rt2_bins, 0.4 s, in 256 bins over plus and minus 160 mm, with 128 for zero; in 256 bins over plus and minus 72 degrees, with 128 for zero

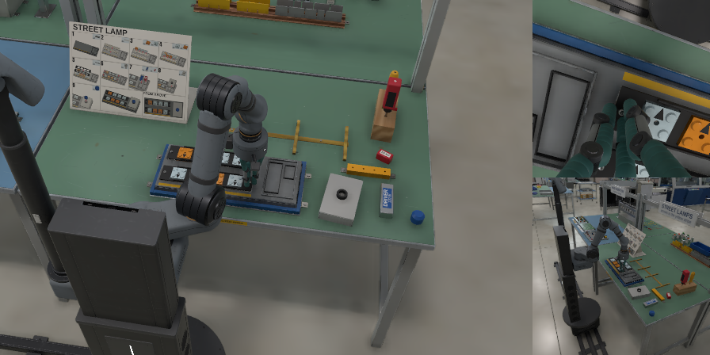R 384 -228 66, -1 -1 -100, -88 47 0, 12. Base. Camera -779 -404 1453, 65 7 -76, 15 -99 3

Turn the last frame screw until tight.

0 128 128 128 128 129 216 231 128 128 128
